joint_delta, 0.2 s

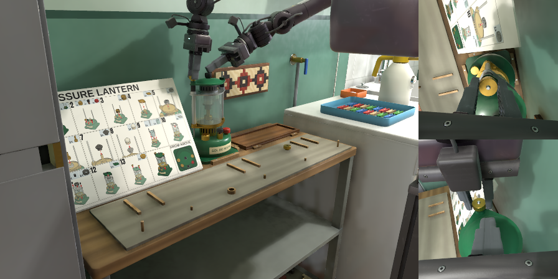R joints 93 37 -119 91 -3 18 -98, 585 26 291, 25 84 -48, 96 -28 0, 0. L joints 112 4 -130 69 -67 28 44, 589 92 276, 4 12 -99, 95 -32 0, 25. Torso joints 834. Base. Camera -243 740 433, 72 -61 -33, -65 -76 0

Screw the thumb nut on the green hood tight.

R498497497496495500500500 L500539524543519454231495 T501 B500500500
